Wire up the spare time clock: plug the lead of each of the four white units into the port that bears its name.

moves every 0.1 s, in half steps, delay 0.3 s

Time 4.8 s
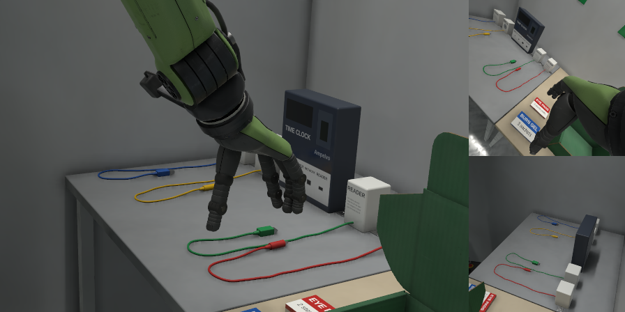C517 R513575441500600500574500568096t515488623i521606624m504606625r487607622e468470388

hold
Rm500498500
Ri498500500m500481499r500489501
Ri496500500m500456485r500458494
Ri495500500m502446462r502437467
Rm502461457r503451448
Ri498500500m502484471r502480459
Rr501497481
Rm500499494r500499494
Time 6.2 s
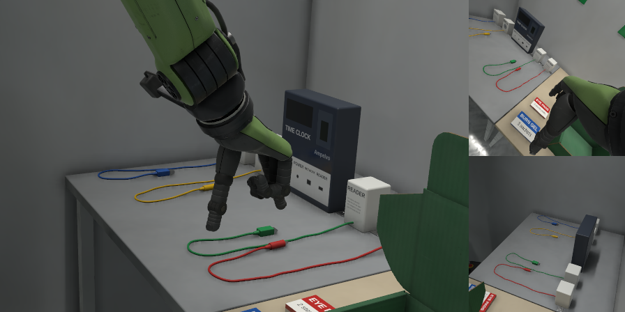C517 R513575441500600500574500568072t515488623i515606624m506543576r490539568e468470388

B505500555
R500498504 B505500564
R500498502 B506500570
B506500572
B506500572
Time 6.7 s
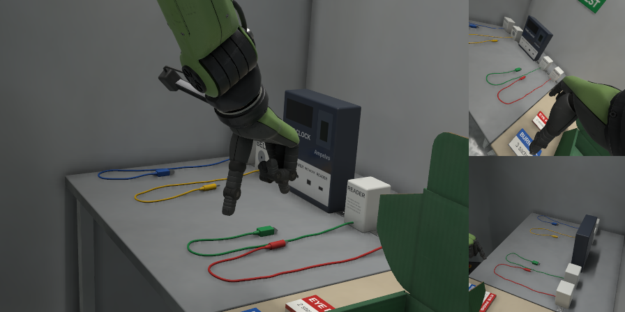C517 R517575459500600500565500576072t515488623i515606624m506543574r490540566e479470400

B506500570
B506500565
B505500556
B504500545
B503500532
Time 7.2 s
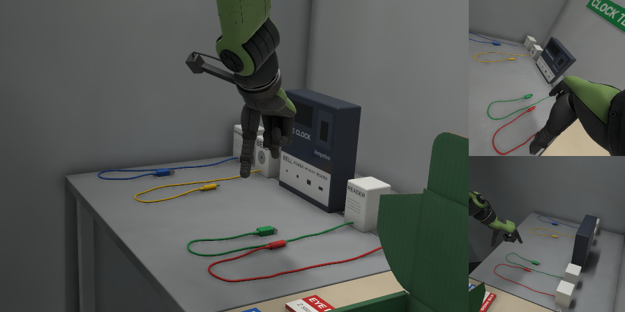C517 R519574503500600500540500592072t515488623i515606624m506543574r490540566e500470438

B502500517
hold
R500502496
hold
R500500500
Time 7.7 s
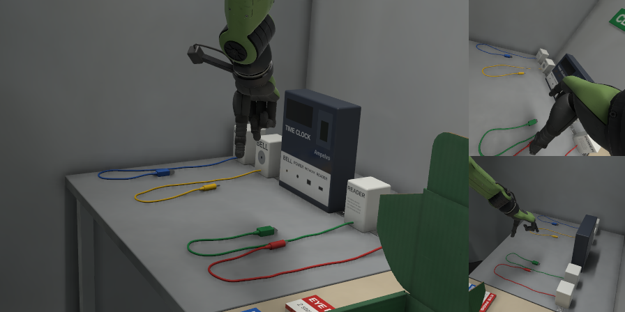C517 R515574522500600500528500596072t515488623i515606624m506543574r490540566e504470452

hold
hold
R500502500
R500512500e500514500
R500528500e500528500
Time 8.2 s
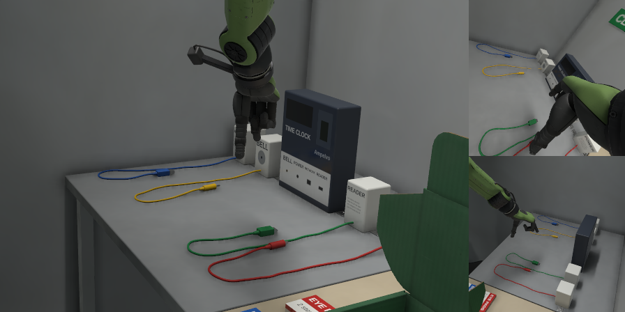C517 R515575521500600500528500596072t515488623i515606624m506543574r490540566e504470452

R500544500e498544496
R500554502e491558489
R500558502e488562485
R498552502e493554491
R498548504e498546498
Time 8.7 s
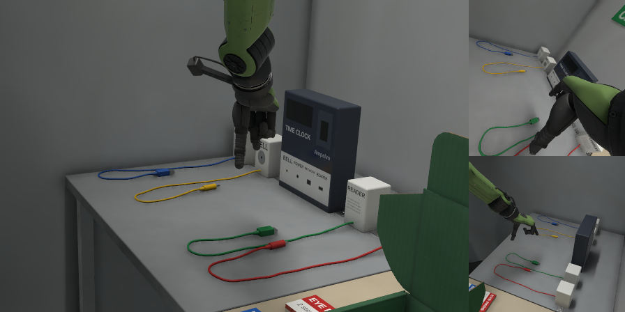C517 R515582521500600500528500596072t515488623i515606624m506543574r490540566e503479451

R500548504e500544500
R500548504e500542500
R500546504e502540504
R500536504e509530513
R500522502e509516511
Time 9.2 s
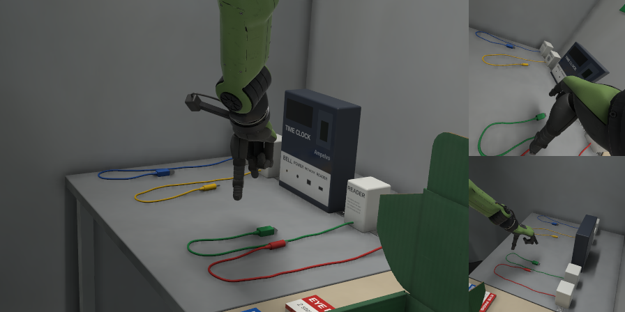C517 R515595521501600501529498596072t515488623i515606624m506543574r490540566e503493450

Re502504504
hold
hold
hold
hold
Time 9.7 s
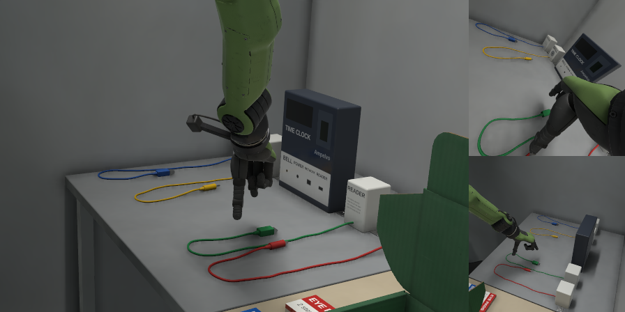C517 R515602521500600500528500596072t515488623i515606624m506543574r490540566e504497452

R502502502502494496500t500507502i500493502
R502504502501486492500t500512502i500489502
R504506500503482486500t500511501i500488501
R506508499504478483500t500510500i500489500
R506510499504476481500t500508499i500490499
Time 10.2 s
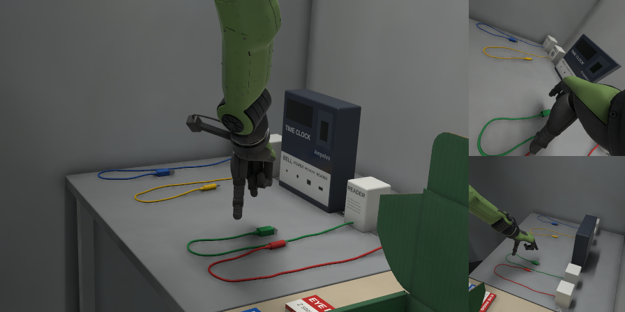C517 R516602521501600500527499596069t515489623i515604624m506543574r490540566e504497451

R506510501504476481500t500510500i500489500
R506510501502476482500t500511500i500488500
R504508502502476482500t500511500i500488500
R504508504504476479500t500510500i500488500
R504508504506476479500t500509500i500495500
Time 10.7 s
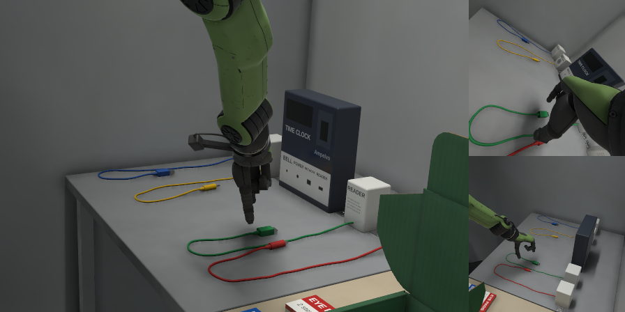C517 R518604521516599505506494600042t515507624i515584625m506543574r490540566e500503447

R502508504506478479500t500505500
R502508504504480479500t501510498i501487497m500500499r500500499
R503508506506480479500t500502500i500498500m500500501r500501500
R503508506506478477500t500509498i500492498m500500499
R501508506506478477500t499499501i499505501m500500501r500500501
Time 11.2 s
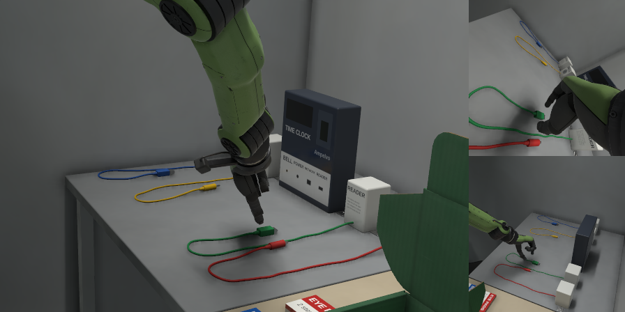C517 R520606522532594514482491598020t515522625i516571626m506543574r490540566e496509445

R501506508506480477500
R501506508506482477500
R499506508504484479500t500499500
R499506506504488483500
R498504504503492488500
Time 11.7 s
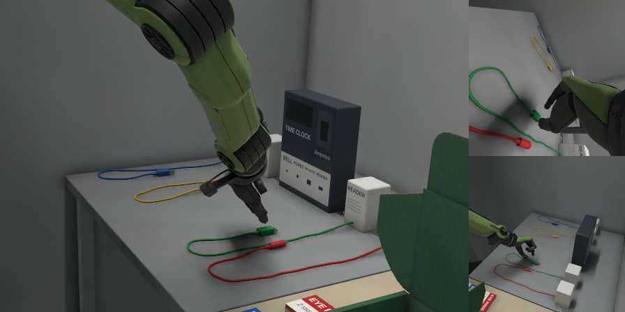C517 R521608525548583528459493591014t515526625i515567625m506543575r490540566e490517443

R498500502501496494500
hold
hold
R504510500503500494500
R508524499509500489500
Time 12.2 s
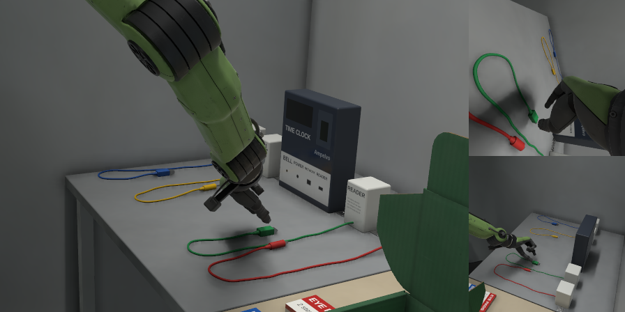C517 R521609527554577534451496587015t515526624i515568625m506543575r490540566e488520442

R506532499511500487500
R502534500509500487500
R500528502507500489500
R498522502505500491500t500505500i500496500
R498514500
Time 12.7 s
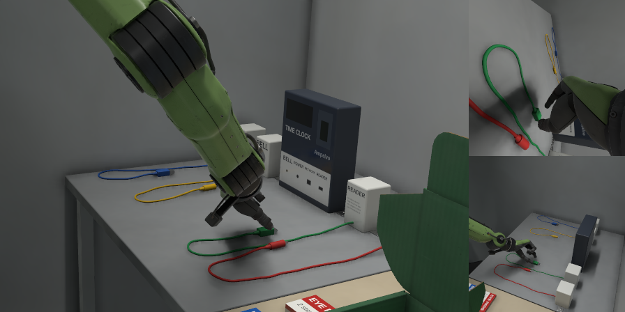C517 R522614527559571539450495586015t515526624i515568625m506543575r490540566e481530443

R498506500502500498500t500505500i500495500
R500504498t502505500i500495500
Rt502506500i500495500
R500504498t503506500i501494500
R500504498500502500500t503506500i501494500
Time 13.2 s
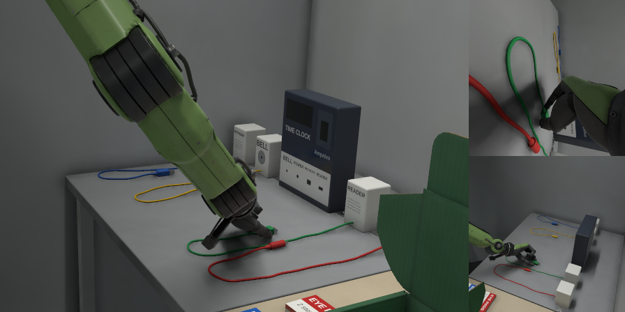C517 R522618527563566541450495586009t512529625i515564625m506543575r490540566e478534445

R502506498t503506498i501495498m500500499r500500499
Rt504512496i502489496m500500497r500500497
Rt504519493i503484493
Ri503483494m500500497r500500497
Ri503483494m500500497r500500497
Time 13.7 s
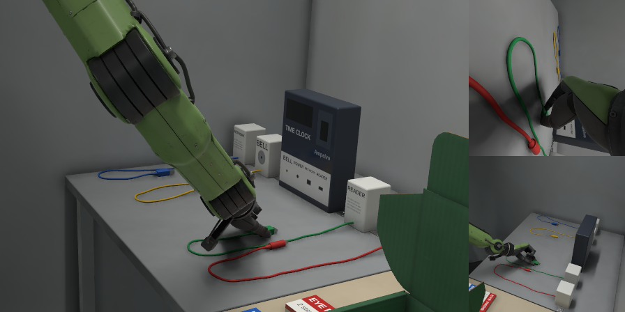C517 R522618528564565542450494586004t512532625i515561626m506543574r490540566e477535445

R503500494m500500497r500500497
R505484493494498503500m500500497r500500497
R510462499492492505500
R521444508493490507500t503512497i502487496m500500497r500501497
R530438517493494507500t502507498i501491497m500500497
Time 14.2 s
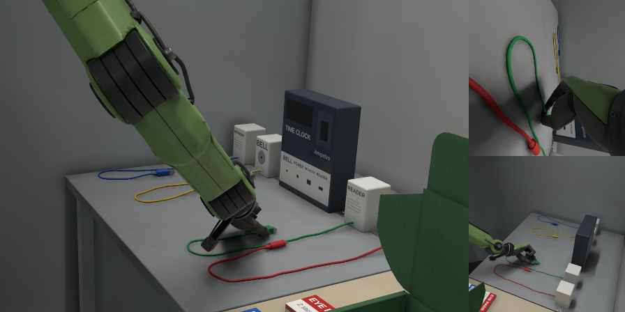C517 R522618527564565541450494586003t513534624i516561626m506544570r490540561e477535445

R528448517494496505500m500500497r500501498
R520464514496498502500i501492498m500501498r500501499
R509482507t502509498m500501498r500501499
R502494502500500500500
hold
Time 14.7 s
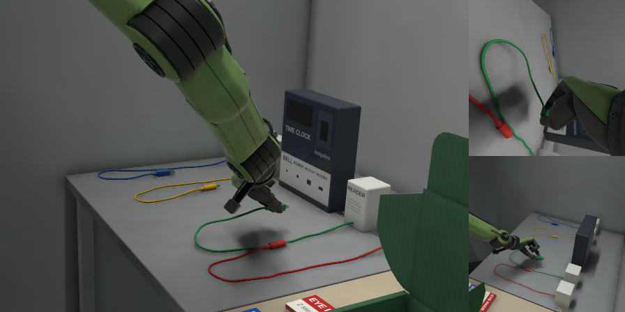C517 R528604530557571541445497583004t513533624i516560625m506544565r490542557e492518445

hold
hold
B500500501
B502500511
B505500529
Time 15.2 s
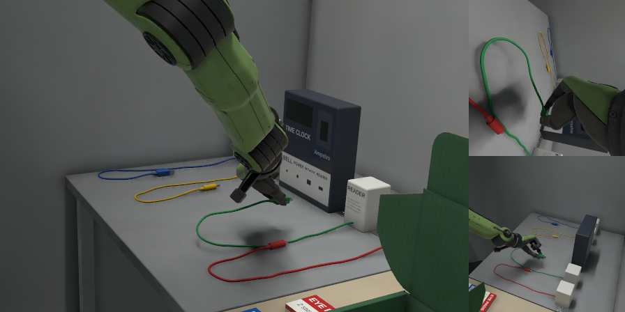C517 R529603531557571540445497583005t514533625i516561626m506545563r490542556e492517446

R498500504 B508500547
B510500555
R499500506 B510500552
B508500540
R500498496 B504500521
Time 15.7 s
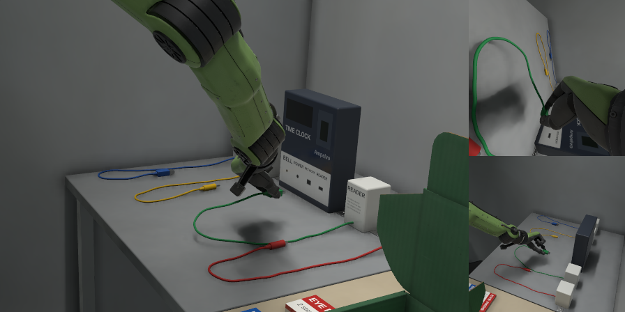C517 R525603543554571545439497579005t514533625i516561626m506545563r490542556e495518456

hold
R501500494
hold
hold
hold
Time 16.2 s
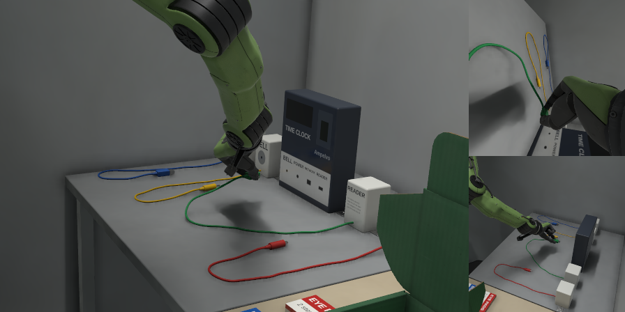C517 R517603564548571551429497571005t514533625i516561626m506545563r490542556e498517473

Rt500509497i501491497
R500500500
hold
hold
R518500496500504500500
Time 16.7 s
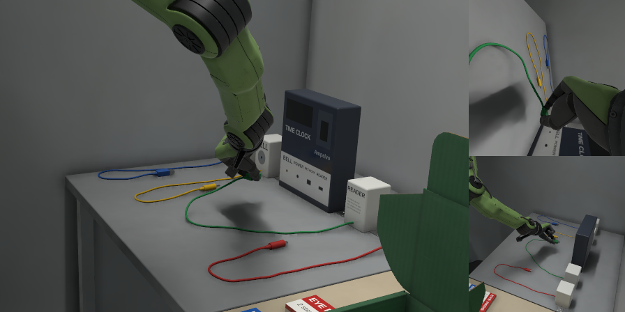C517 R518603563548571551430497571004t513533624i516560626m506545563r490542556e498517473

R541502490498506502500
R562502481498510504500
R576500478498514504500
R578502478502516500500
R570510481506516497500
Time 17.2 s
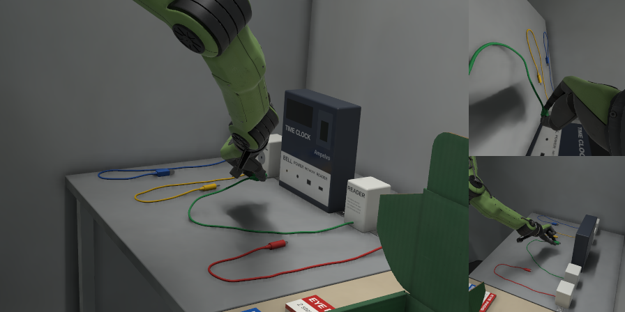C517 R524603561549572549432497573004t512533624i516560626m506545563r490542556e499517474

R549522489508516495500t502510497
R530526499509512493500t502509498
R519520508507510493500
R515510512505508493500
R509504509
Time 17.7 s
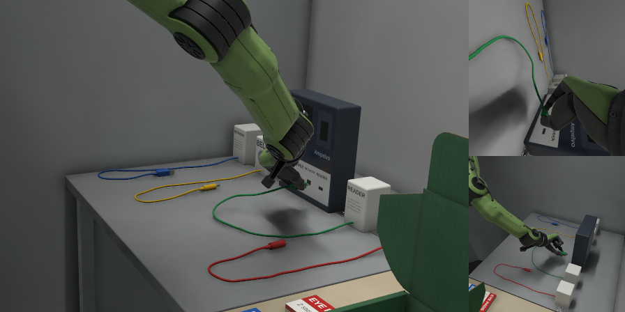C517 R542606556556570544443494582004t513533624i516560626m506545563r490542556e496523477

hold
hold
R504500502502500498500
R509500505504500496500
R509502505504500496500
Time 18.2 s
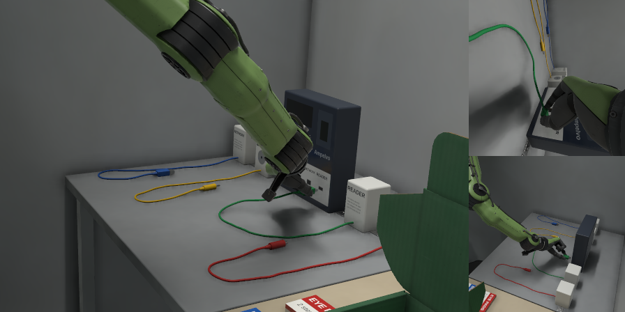C517 R545608558561566544446493584005t513533624i516560626m506545563r490542556e494527479

R507502505
R507500505502502498500
R506500503
R506500503502504498500
R508498503t501510497
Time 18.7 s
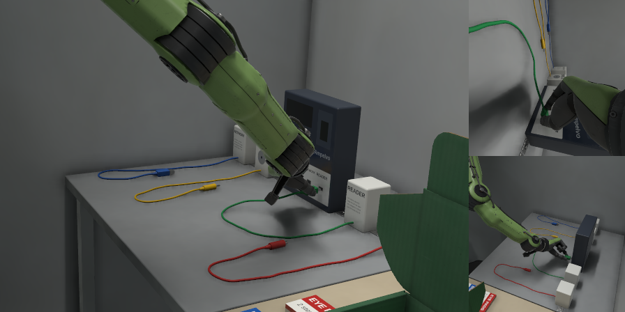C517 R546608559562564545446493584005t513533624i516560626m506545563r490542556e493529480

R506498503t501512497i502490497
Rt501513496i502488496r500501500
Rt501515495i502486495
Rt501516495i502484495
R504500502500500498500t502522492i503479492
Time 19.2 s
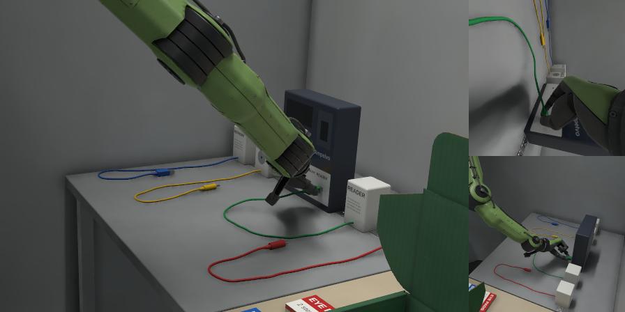C517 R548608560564562545448492585004t513533624i516560625m506545563r490542556e492530482

R509500505t504533485i506469484
R513500507502502498500t505537481i507464480
R515498507502504498500t505538481
R515496507502504498500i507464479
R515498509
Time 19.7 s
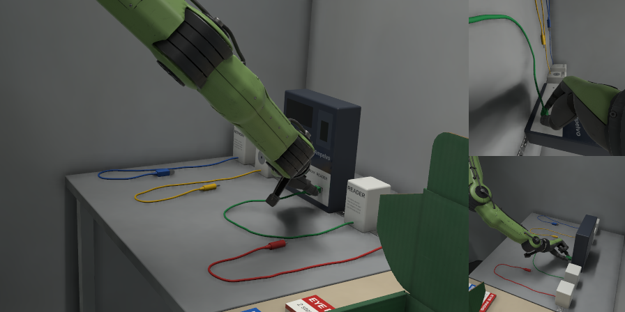C517 R548609560564562545448493585003t513534624i516559625m506545563r490543556e492530482

R515502509502502498500
R517498508502504496500
R519498508t506537481m500500499r500500499
hold
hold
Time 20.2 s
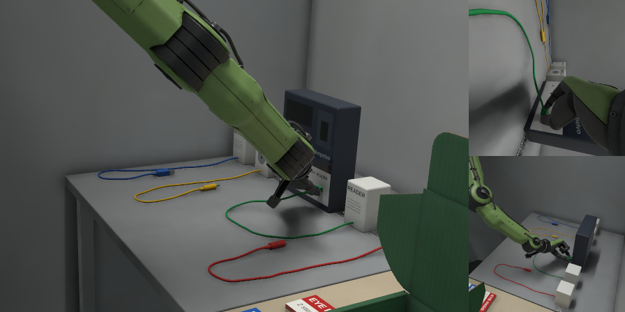C517 R549608561566560544450491586002t514535624i517559625m506545563r490543556e491532484

R515500505
R510500501498498500500
R504500500496496502500
R500500498496496502500t504529487i505471486
R500500496t501510497i501490497
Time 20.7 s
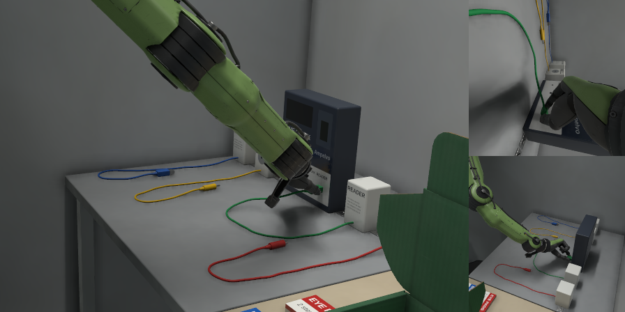C517 R549608561567560544451492587002t515535624i517560625m507545562r490543555e491532485

R500500498t501499500i501501500
Rt501498500i501501500
Rt501497500i500502500
Rt501496500i500503500
Rt500496500i499504499m500499505r500498504
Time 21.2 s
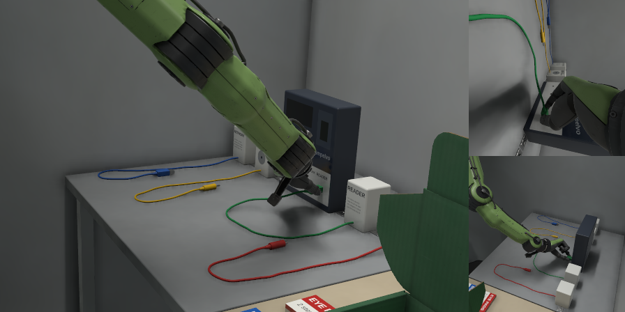C517 R549608561565562544449493586005t514533624i516562626m507545562r490543555e492531483

Rt500497500i499502499m500499506r500497506
R498496498500498500500i499500500m500500506r500498508
R493486495498494504500m500498504
R487472489495488507500m500498504r500500504
R482464484493480507500m500499503
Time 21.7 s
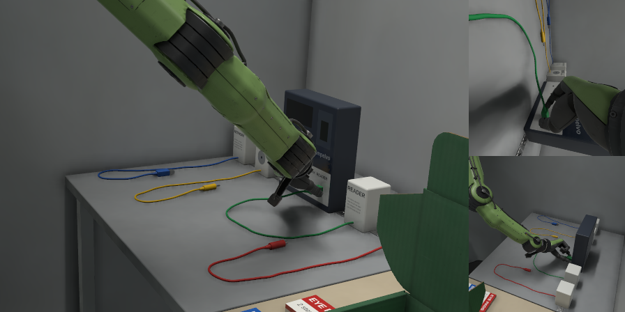C517 R549608560565562545448493585012t514528624i515566625m507544568r490540562e492530482

R478462482492474505500
R474462483492470505500m500501502r500500501
R472464483492470505500
R470470483492470505500
R468474483495472507500m499501501
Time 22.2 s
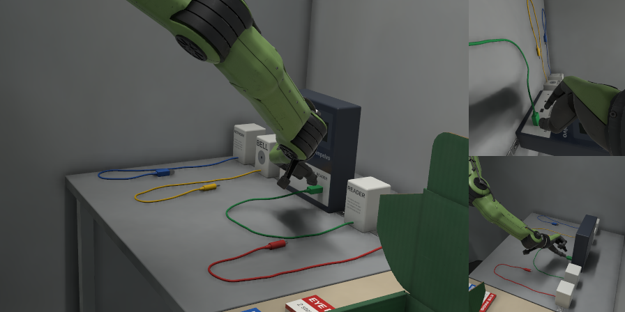C517 R545601557554567551435494576011t514528624i515565625m507542572r490540565e498520478

R474480487495478507500
R481486492496486504500m500501501
R490494497498494502500
R496498498498498500500
hold
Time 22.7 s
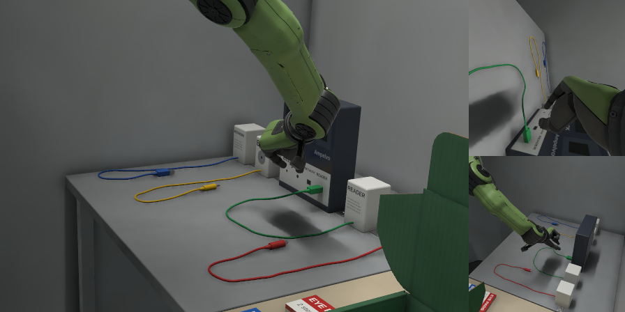C517 R537594553537573558419495558011t514528624i515565625m506543574r490540566e504508478

hold
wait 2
B496500495
B486500481
R502498496 B473501462
R501496488 B464502450
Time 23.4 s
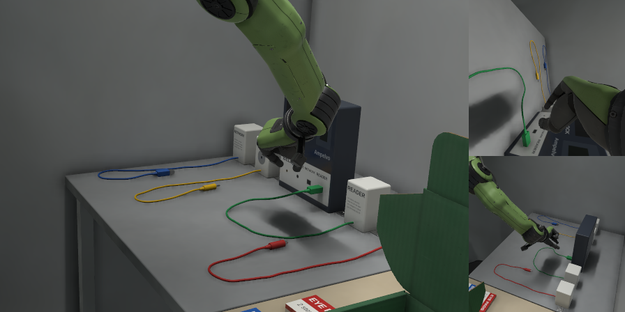C517 R536594553535573558418495557011t514528624i515565625m506544574r490540566e505506478

B464502451
R497498494 B473501464
B487500484
R500502518
R500502516
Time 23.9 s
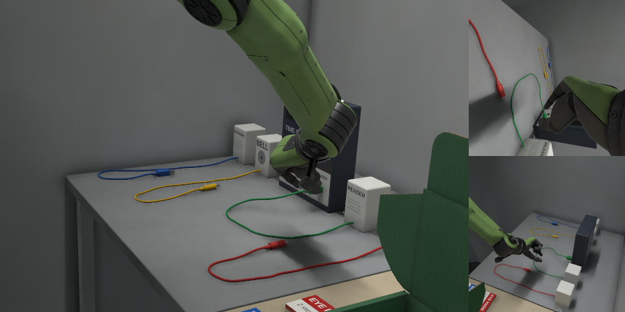C517 R541593513543573553427494568011t514528624i515565625m506544574r490540566e500506443

hold
hold
hold
hold
R500500504
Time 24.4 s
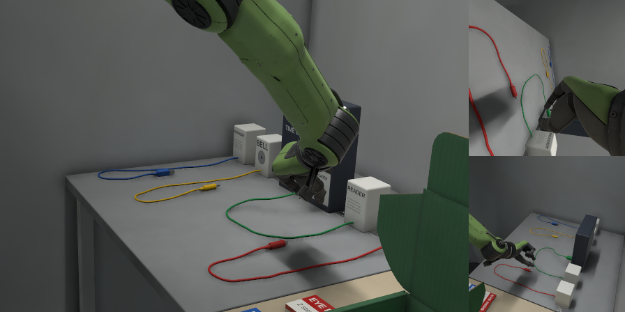C517 R542594512544574552428495569011t514528624i515565625m506544574r490540566e499506442

hold
hold
R490512497500504502500t501499500i500502500
R476526498500510502500
R464540502500514504500
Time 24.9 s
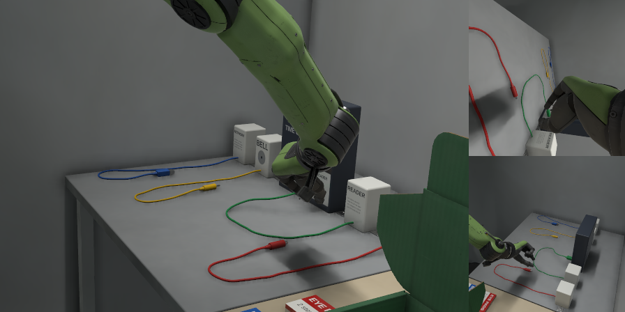C517 R541594512544573552428495569011t514528624i515565625m506544574r490540566e499506442

R454546501499518506500
R452546501499518506500
R454542501499516506500
R464530502498512504500
R474518503498508502500
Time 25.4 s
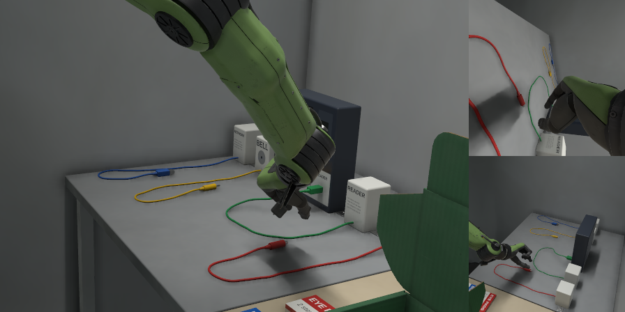C517 R535602511547575547435493576013t515527624i515567625m506544575r490540566e495512438

R488508501500504502500
R496502500
hold
hold
hold
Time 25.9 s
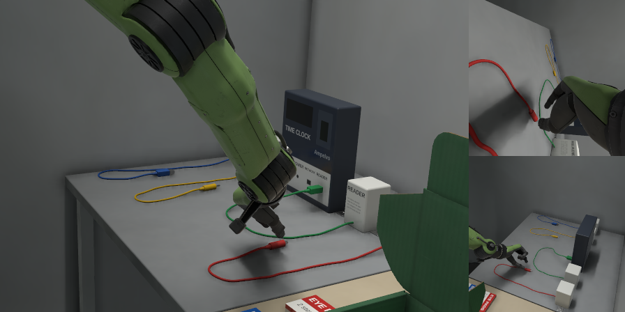C517 R526609511549577541444491582013t515527624i515567625m506544575r490540566e489518435

R504512502503502494500
R508524503507504489500
R506532503509506487500
R503534506509506485500
R500530504507504487500
R498522502505504491500t500503500i500496500
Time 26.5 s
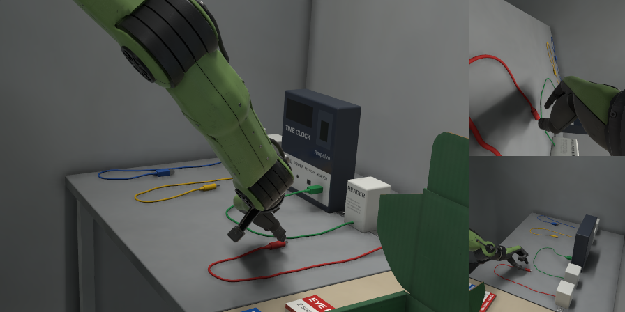C517 R527611511552574543445491583013t515527624i515567625m506544575r490540566e487522435

R498512500504502496500t500504500i500495500
R498506498i500495500
R500504498t503504501i500495500
R500504500500502500500t504505500i501494500
R500506498500502498500t504506500i501494500
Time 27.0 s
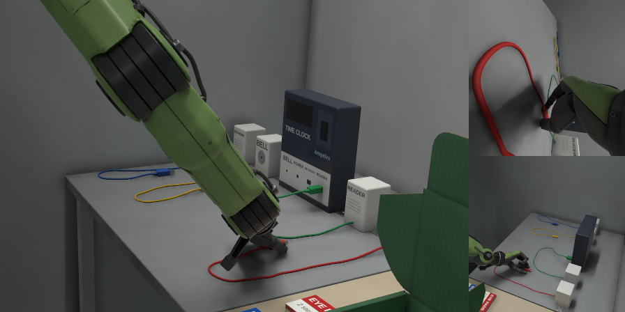C517 R528618512560566545447491584010t512528624i515564626m506544575r490540566e480532437

Rt504506500i501493500
Rt503505500i501492499
Rt503504499i501493498
Rt504513496i503484494m500500497r500500498
Rt505522491i505476489r500500497
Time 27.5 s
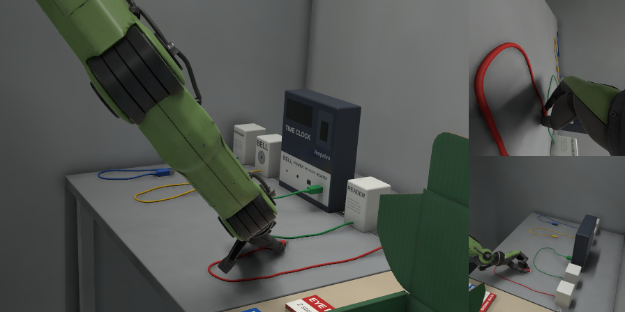C517 R527618513561564546447491584003t512533624i515559627m506544575r490540566e479533438

Rt505523490i505473487m500500497r500500497
R503504494498500502500t504522491i505474488m500500497r500500497
R505490493496496504500t504520493i505475490m500500497r500500497
R510470495495492507500t504519493i504476490m500500497r500500497
R515448507495488509500t504516495i504481493m500500497r500500497
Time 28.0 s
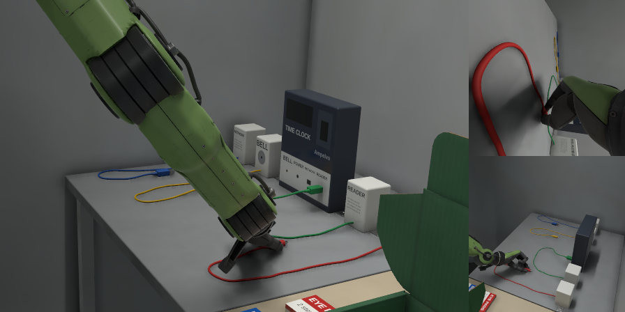C517 R527618513561564546446491584000t513536623i516557626m506544571r490540563e479533438

R518438516493488509500t503510497i502487495m500500497r500501497
R519436524495488509500t503508498i498490496m500500497r500501497
R517442528495488509500t504509498m500500497
R513456525497490506500i500491497m500501498r500501499
R508472515498494504500
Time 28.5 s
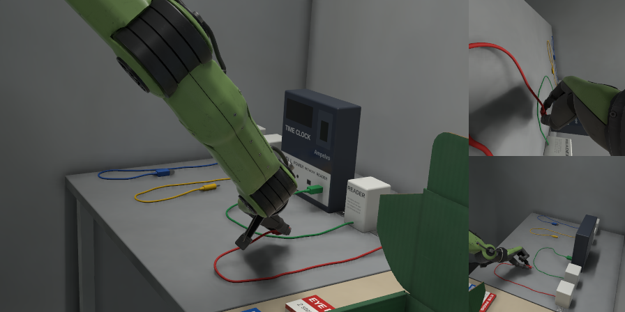C517 R531607515553570548440491580001t512534624i518556626m507544566r490541558e490519437

R503484508498496502500
hold
hold
Rt500510497
B501500501
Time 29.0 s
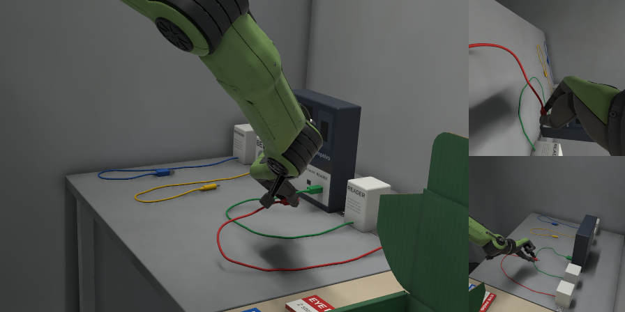C517 R533598519547574549436490576002t515534625i516556626m507545564r490542556e496512440

B507500511
B517500528
R499500508 B527501547
B533502559
B534502560
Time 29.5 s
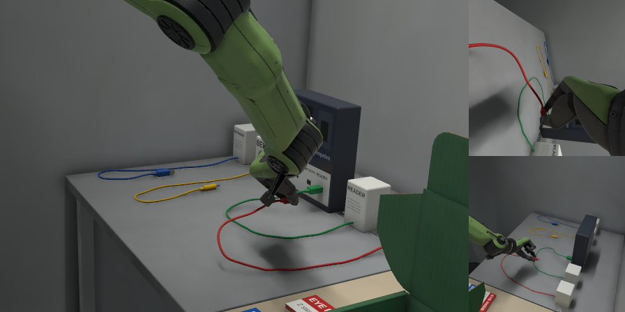C517 R533598521546574550435490575002t514534625i516556626m507545564r490542556e496512442

B530502550
B520501534
hold
R501498490t500511497i502489497
Rt500510497i502490497
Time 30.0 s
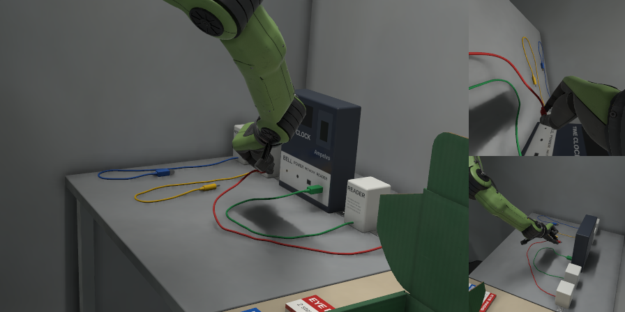C517 R523598566536574557422490562002t514534625i516556626m507545564r490542556e502512480

hold
hold
hold
hold
hold
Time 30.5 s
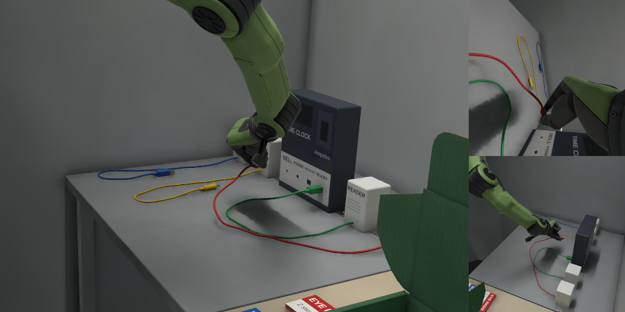C517 R521598570535574558421490560002t513534625i517556626m507545564r490542556e502512485

R506504503500506498500
R513512511499514494500
R518516514499518492500
R520518516499522490500
R520518514499522490500
